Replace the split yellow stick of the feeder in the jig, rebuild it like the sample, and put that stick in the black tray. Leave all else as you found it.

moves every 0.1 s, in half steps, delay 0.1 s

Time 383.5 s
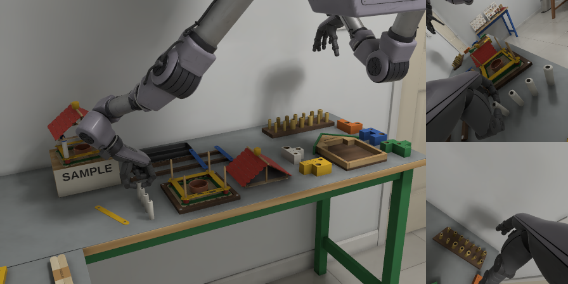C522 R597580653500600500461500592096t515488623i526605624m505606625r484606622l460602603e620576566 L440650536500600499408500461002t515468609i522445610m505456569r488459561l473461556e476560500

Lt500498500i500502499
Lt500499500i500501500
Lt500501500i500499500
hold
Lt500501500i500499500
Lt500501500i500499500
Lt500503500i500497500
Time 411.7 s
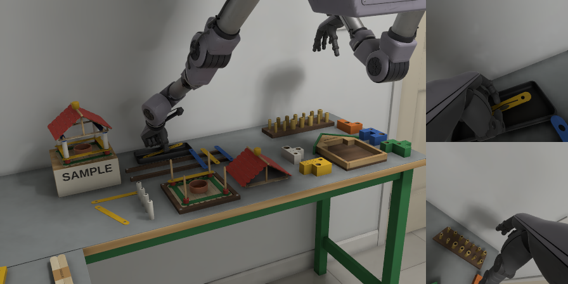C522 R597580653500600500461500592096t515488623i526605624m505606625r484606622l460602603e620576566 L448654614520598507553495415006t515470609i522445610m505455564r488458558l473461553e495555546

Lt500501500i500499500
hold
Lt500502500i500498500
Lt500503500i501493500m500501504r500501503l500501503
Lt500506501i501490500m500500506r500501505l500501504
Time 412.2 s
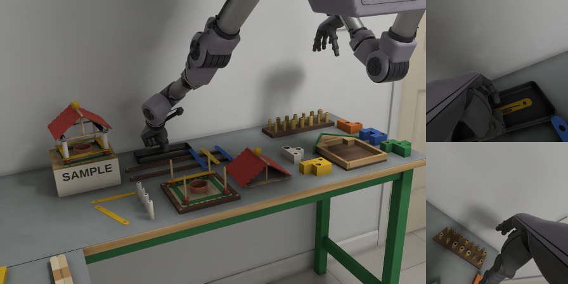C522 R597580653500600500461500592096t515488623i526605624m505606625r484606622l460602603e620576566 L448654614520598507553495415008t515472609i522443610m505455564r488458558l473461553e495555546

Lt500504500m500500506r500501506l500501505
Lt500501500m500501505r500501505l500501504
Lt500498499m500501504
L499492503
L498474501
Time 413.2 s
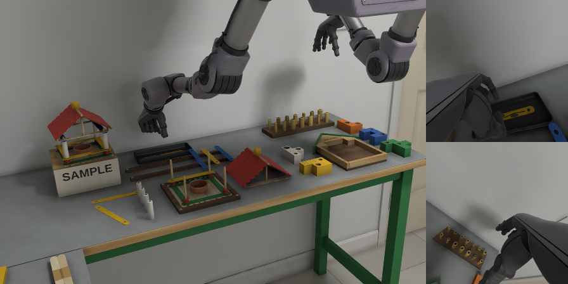C522 R597580653500600500461500592096t515488623i526605624m505606625r484606622l460602603e620576566 L447637612519598507558495419014t515474608i523433610m505456574r489460566l473463559e501568529

L488424446493470500500
L483436442493466500500
L482450441493466500500
L483458438491466501500
L484466439491466501500
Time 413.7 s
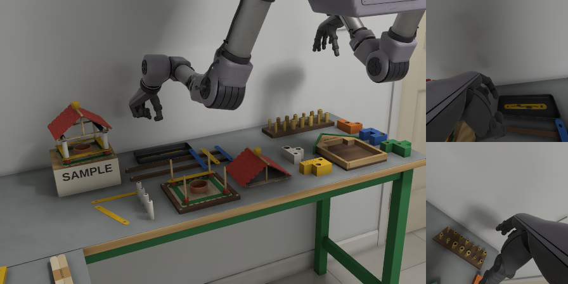C522 R597580653500600500461500592096t515488623i526605624m505606625r484606622l460602603e620576566 L443620597516598507579491440014t515474608i523433610m505456574r489460566l473463559e502573513

L484472439493464500500
L483478438493464500500
L482482436491464501500
L482484436492462502500
L482486436492462502500
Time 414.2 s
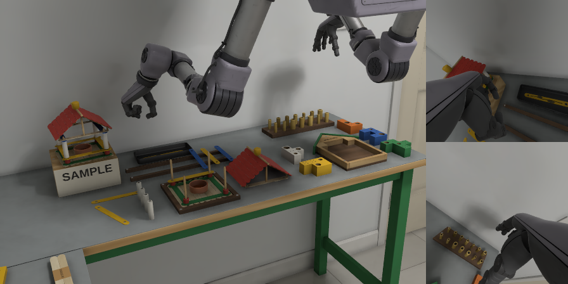C522 R597580653500600500461500592096t515488623i526605624m505606625r484606622l460602603e620576566 L439613580513599505595489470014t515474608i523433610m505456574r489460566l473463559e500574502

L482492433494462501500
L482496433494462501500
L482500433492462502500
L482502433492462502500
L482506433494460501500
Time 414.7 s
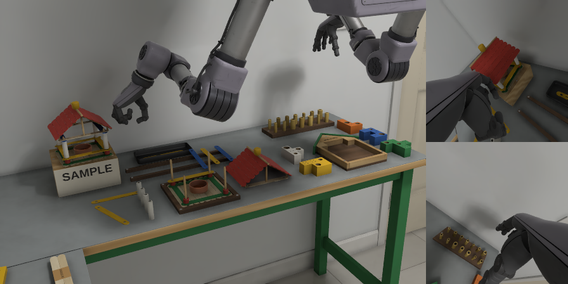C522 R597580653500600500461500592096t515488623i526605624m505606625r484606622l460602603e620576566 L434611562509600504599491507014t515474608i523433610m505456574r489460566l473463559e497573492

L482510433495460503500
L481512434495462503500
L482516436495464503500
L482520436495462503500
L483524435497462502500
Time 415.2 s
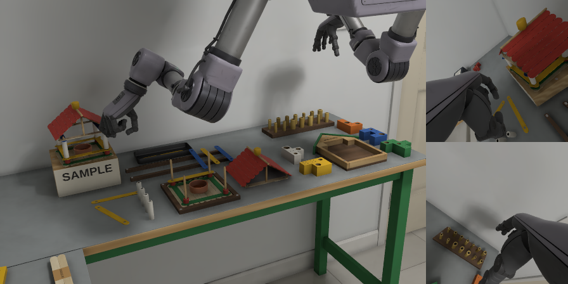C522 R597580653500600500461500592096t515488623i526605624m505606625r484606622l460602603e620576566 L429614544505600502591494542014t515474608i523433610m505456574r489460566l473463559e493569483

L483528438497464502500
L483534438497464502500
L485540441497466502500
L486550443498466504500
L486564443498466504500
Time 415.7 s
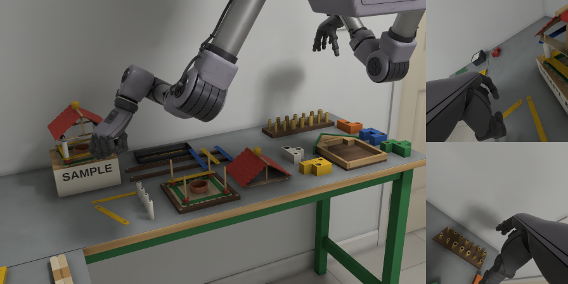C522 R597580653500600500461500592096t515488623i526605624m505606625r484606622l460602603e620576566 L424624527503600501572497570014t515474608i523433610m505456574r489460566l473463559e490567478

L487574449497470502500
L489582460497476502500
L492586472499484503500
L496582486501492502500
L499574494
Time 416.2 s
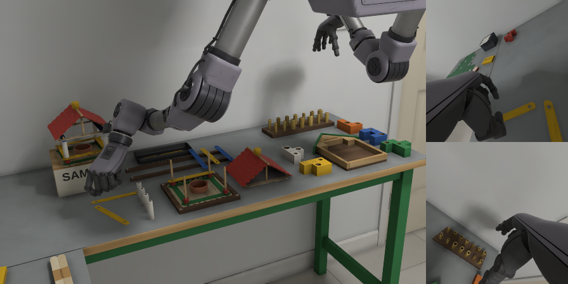C522 R597580653500600500461500592096t515488623i526605624m505606625r484606622l460602603e620576566 L421645516501600500554500584014t515474608i523433610m505456574r489460566l473463559e492569484

L500558500
L501540502
L501520502
hold
hold
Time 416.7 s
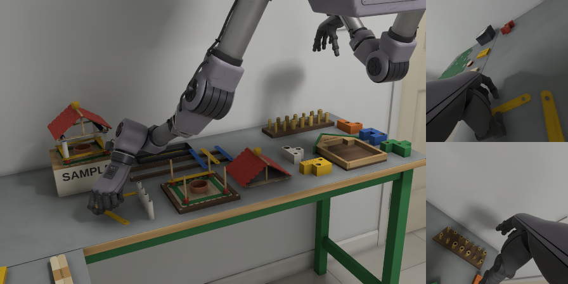C522 R597580653500600500461500592096t515488623i526605624m505606625r484606622l460602603e620576566 L421656515500600500554500584014t515474608i523433610m505456574r489460566l473463559e494571493

hold
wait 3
L502502499498498501500
L501506497
L502512499
L500514500
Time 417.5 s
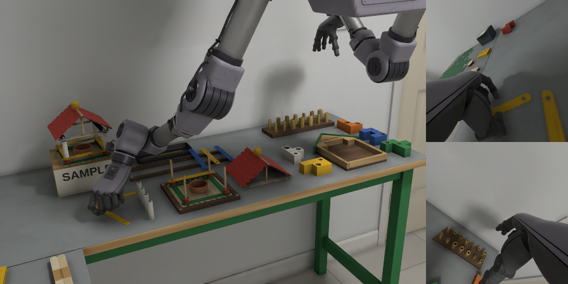C522 R597580653500600500461500592096t515488623i526605624m505606625r484606622l460602603e620576566 L421657515500600499553501585014t515474608i523433610m505456574r489460566l473463559e495572494

L498512501
L498508501
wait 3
L500502500
hold
L502502499
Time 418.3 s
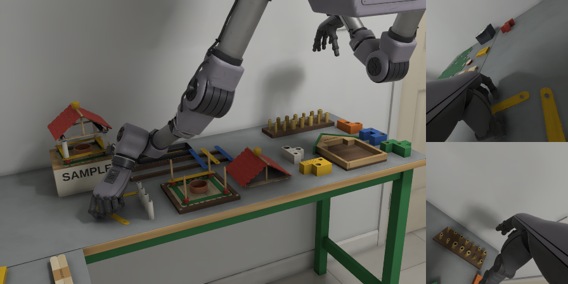C522 R597580653500600500461500592096t515488623i526605624m505606625r484606622l460602603e620576566 L421660515500600500553501585014t515474608i523434610m505456574r489460566l473463559e495572497

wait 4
Lt500497500i499503500
L500504500t500496500i499505500
Lt500496500
L501502502i499505500
Lt500498500i499504500
Lt500498500i499504500
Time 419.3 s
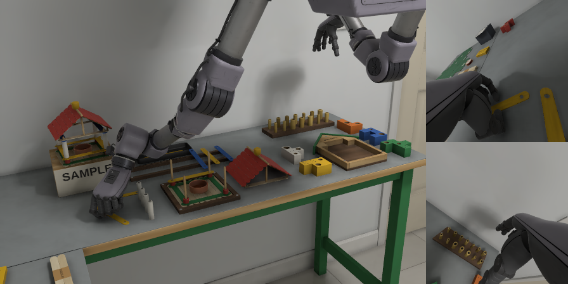C522 R597580653500600500461500592096t515488623i526605624m505606625r484606622l460602603e620576566 L421660515500600500553501585007t515470608i522440609m505456574r489460566l473463559e495572497

L502500499t500497501i499504501
Lt500497501i499504501
L502504499t501499499i500501499
L502504499t501497498i500503497m500500497r500500497l500499498
Ll500500497
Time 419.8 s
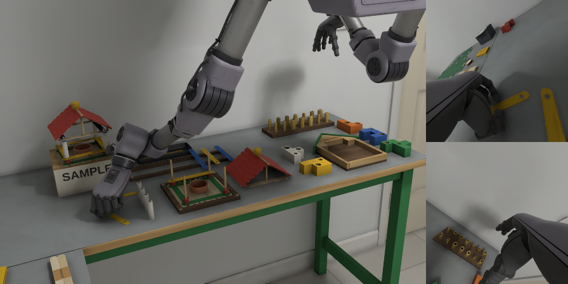C522 R597580653500600500461500592096t515488623i526605624m505606625r484606622l460602603e620576566 L421660515500600500553501585004t515469608i522443610m505456574r489460565l473463559e495572496

L500500500t501495499i500505498m500500497r500500497
Lt500495499m500500497r500500497l500500498
L500502500
Lm500500497r500500497l500500498
hold
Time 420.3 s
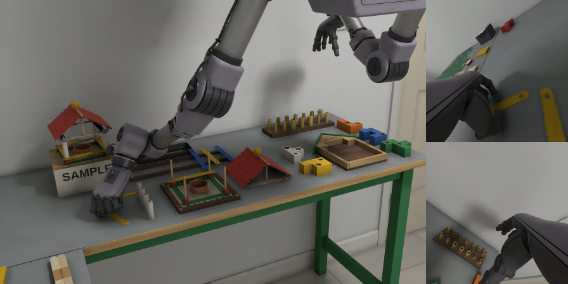C522 R597580653500600500461500592096t515488623i526605624m505606625r484606622l460602603e620576566 L421660515500600500553500585004t515469608i522443610m505456569r489460560l473462555e495572497

L502502499m500500497r500499498l500499498
hold
hold
Lm500499499r500499499l500499499
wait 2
L500482500
L502460499
L499440498
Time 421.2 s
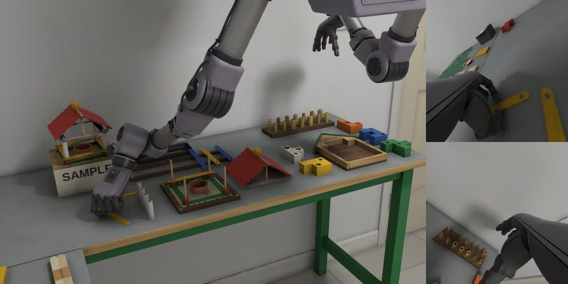C522 R598580653500600500461500592096t515488623i526605624m505606625r484606622l460602603e620576566 L421657515500600500553500585005t515469609i522443610m505455565r488458557l472461552e495572492

L503434501500502500500
L509444504500508500500
L518464503500516500500
L529478505499524498500
L537480507499532498500
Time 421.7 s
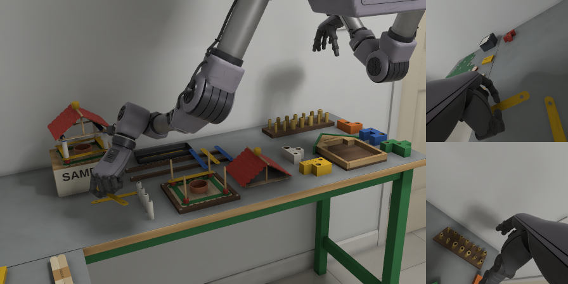C522 R597580653500600500461500592096t515488623i526605624m505606625r484606622l460602603e620576566 L424643516499600499560501580005t515469609i522443610m505455565r488458557l472461552e496570479

L546482509500540500500
L553482510502546499500
L561482512502552499500
L568482515500558500500
L569484514500560500500
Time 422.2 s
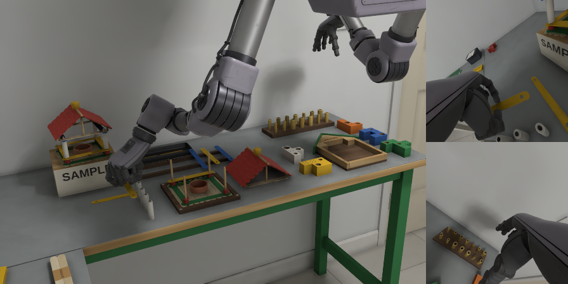C522 R597580653500600500461500592096t515488623i526605624m505606625r484606622l460602603e620576566 L436638518500600500585501553005t515469609i522443610m505455565r488458557l472461552e504569466

L569484514502560499500
L571484513502560499500
L572486514502562499500
L572488514501562497500
L571488515499562498500
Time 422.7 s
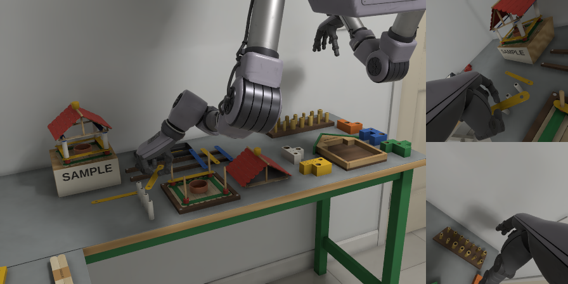C522 R598580653500600500461500592096t515488623i526605624m505606625r484606622l460602603e620576566 L456634522499600500600501499005t515469609i522443610m505455565r488458557l472461552e517565451

L571490515502562499500
L571492515502560499500
L568494512502558499500
L564496512502554499500
L555498513501548497500
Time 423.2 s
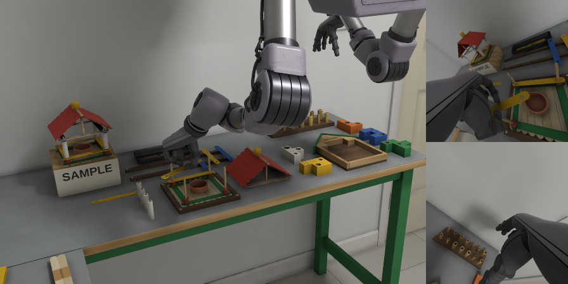C522 R597580653500600500461500592096t515488623i526605624m505606625r484606622l460602603e620576566 L475631526499600499584500445005t515469609i522443610m505455565r488458557l472461552e529559441

L547500511501542497500
L539504509502534499500
L532506506502526499500
L521510504501518497500
L511514503499512498500
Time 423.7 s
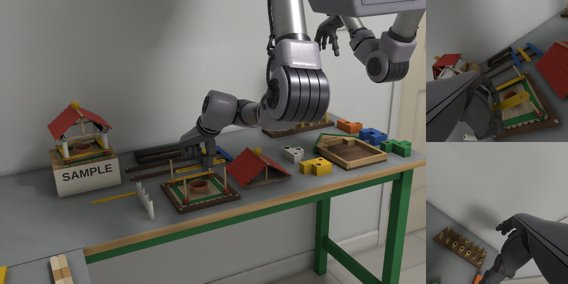C522 R598580653500600500461500592096t515488623i526605624m505606625r484606622l460602603e620576566 L488631529499600500557500418005t515469609i522443610m505455565r488458557l472461552e535558439

hold
L503504501
hold
hold
hold
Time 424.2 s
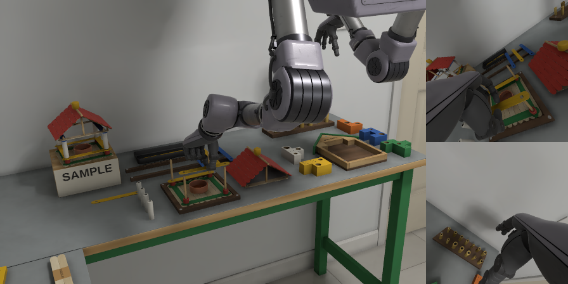C522 R597580653500600500461500592096t515488623i526605624m505606625r484606622l460602603e620576566 L489633529500600500554500416005t515469609i522443610m505455565r488458557l472461552e536558440

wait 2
L499504498
L497508499500498500500
L497516499
L500520500
L502516499
Lt502494497
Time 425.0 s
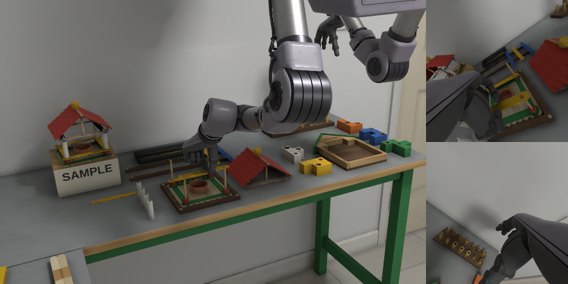C522 R597580653500600500461500592096t515488623i526605624m505606625r484606622l460602603e620576566 L488636528500600500555500417005t515469609i522443610m505455565r488458557l472461552e536559441

L500500500
hold
hold
L500520500
L500540500
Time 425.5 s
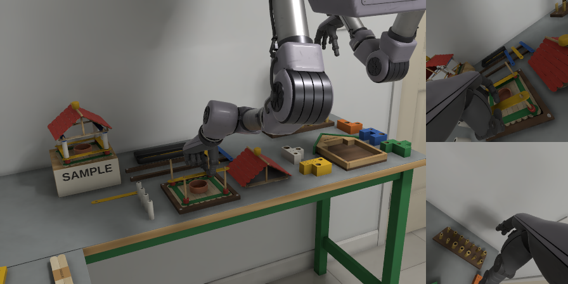C522 R597580653500600500461500592096t515488623i526605624m505606625r484606622l460602603e620576566 L488637528500600500555500417005t515469608i522443610m505455565r488458557l472461552e537559441

L501558502
L498564501
L500550500
L500530500
L500514500
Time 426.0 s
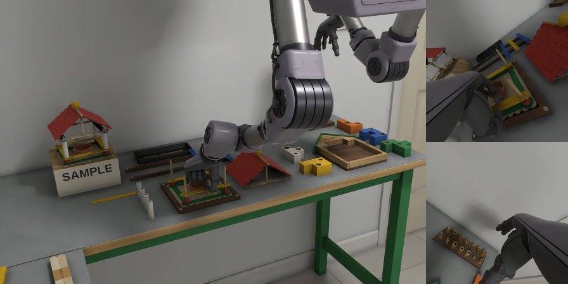C522 R598580653500600500461500592096t515488623i526605624m505606625r484606622l460602603e620576566 L488650529500600500555500417005t515469608i522443610m505455565r488458557l472461552e538564447

L500506500
hold
hold
Lt501496498i500504498
Lt500499499i500501499
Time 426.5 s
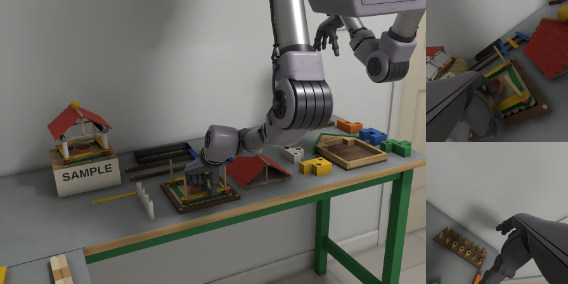C522 R597580653500600500461500592096t515488623i526605624m505606625r484606622l460602603e620576566 L488652529500600500555500417005t515469608i522443610m505455565r488458557l472461552e538565448

Lt500501500i500499500
hold
Lt500501500i500498500
Lt500504500i500494500m500501504r500501504l500501503
Lt500507501i501492500m500500506r500501505l500501504
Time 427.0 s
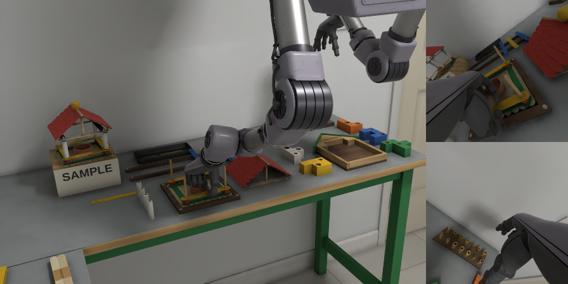C522 R597580653500600500461500592096t515488623i526605624m505606625r484606622l460602603e620576566 L488652529500600500555500417007t515470608i522441610m505455565r488458557l472461552e538565448

Lt500504500m500500506r500501506l500501505
Lt500501500m500500505r500501505l500501504
Lm500501504
L500496500
L500480500m500500501l500500501
